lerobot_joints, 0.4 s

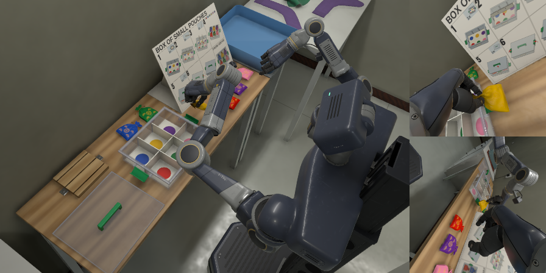R joints 92 86 -54 91 122 -94 -86, 399 -400 195, 50 -4 -87, 8 100 0, 25, tips 15 19 124, 15 74 125, 6 44 74, -10 40 66, -22 39 60. L joints -16 90 -67 61 40 -100 68, 549 -130 129, 0 4 -100, -100 -8 0, 0, tips 15 -36 125, 16 -53 126, 6 -43 70, -10 -41 62, -22 -39 56. Torso joints 422. Base. Camera 97 636 1086, 28 -54 -79, -83 -55 9
{"right_j1.pos": 91.8, "right_j2.pos": 85.5, "right_j3.pos": -54.0, "right_j4.pos": 91.1, "right_j5.pos": 121.6, "right_j6.pos": -94.2, "right_j7.pos": -85.8, "right_grip.pos": 26, "right_thumb_x.pos": 15.2, "right_thumb_y.pos": 19.2, "right_thumb_z.pos": 124.3, "right_index_x.pos": 15.3, "right_index_y.pos": 74.0, "right_index_z.pos": 125.5, "right_middle_x.pos": 6.0, "right_middle_y.pos": 43.5, "right_middle_z.pos": 74.4, "right_ring_x.pos": -10.1, "right_ring_y.pos": 40.2, "right_ring_z.pos": 66.2, "right_little_x.pos": -21.7, "right_little_y.pos": 38.8, "right_little_z.pos": 59.5, "left_j1.pos": -15.6, "left_j2.pos": 89.7, "left_j3.pos": -67.1, "left_j4.pos": 60.7, "left_j5.pos": 40.5, "left_j6.pos": -100.3, "left_j7.pos": 67.7, "left_grip.pos": 0, "left_thumb_x.pos": 14.8, "left_thumb_y.pos": -35.5, "left_thumb_z.pos": 124.5, "left_index_x.pos": 16.3, "left_index_y.pos": -53.2, "left_index_z.pos": 126.0, "left_middle_x.pos": 6.4, "left_middle_y.pos": -43.5, "left_middle_z.pos": 69.6, "left_ring_x.pos": -9.8, "left_ring_y.pos": -41.2, "left_ring_z.pos": 61.5, "left_little_x.pos": -21.7, "left_little_y.pos": -39.4, "left_little_z.pos": 56.1, "t1.pos": 421.6, "forward.pos": 0.0, "left.pos": 0.0, "turn_left.pos": 0.0}

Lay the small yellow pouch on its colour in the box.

{"right_j1.pos": 91.7, "right_j2.pos": 85.7, "right_j3.pos": -53.9, "right_j4.pos": 91.0, "right_j5.pos": 121.7, "right_j6.pos": -94.3, "right_j7.pos": -85.7, "right_grip.pos": 25, "right_thumb_x.pos": 15.2, "right_thumb_y.pos": 18.8, "right_thumb_z.pos": 124.4, "right_index_x.pos": 15.2, "right_index_y.pos": 74.2, "right_index_z.pos": 125.5, "right_middle_x.pos": 6.0, "right_middle_y.pos": 43.3, "right_middle_z.pos": 74.6, "right_ring_x.pos": -10.1, "right_ring_y.pos": 40.2, "right_ring_z.pos": 66.2, "right_little_x.pos": -21.4, "right_little_y.pos": 38.9, "right_little_z.pos": 59.5, "left_j1.pos": -5.3, "left_j2.pos": 89.9, "left_j3.pos": -65.5, "left_j4.pos": 69.0, "left_j5.pos": 46.6, "left_j6.pos": -93.5, "left_j7.pos": 49.9, "left_grip.pos": 0, "left_thumb_x.pos": 14.9, "left_thumb_y.pos": -40.6, "left_thumb_z.pos": 122.9, "left_index_x.pos": 16.9, "left_index_y.pos": -48.6, "left_index_z.pos": 124.6, "left_middle_x.pos": 6.4, "left_middle_y.pos": -43.5, "left_middle_z.pos": 69.5, "left_ring_x.pos": -9.8, "left_ring_y.pos": -41.3, "left_ring_z.pos": 61.4, "left_little_x.pos": -21.5, "left_little_y.pos": -39.4, "left_little_z.pos": 56.1, "t1.pos": 420.3, "forward.pos": 0.0, "left.pos": 0.0, "turn_left.pos": 0.0}
